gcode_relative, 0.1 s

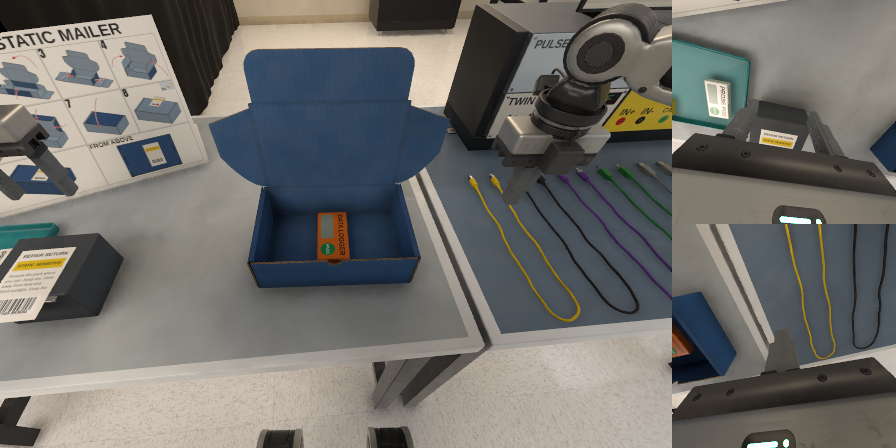R 436 -281 121, 0 0 -100, 0 -100 0, 0. L 451 446 133, 0 0 -100, 10 -100 0, 68. Base. Head -1 50. Camera 117 -1 435, 65 -1 -76, -2 -100 0

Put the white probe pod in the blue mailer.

M100 (base) -2.0 0.1 0.0
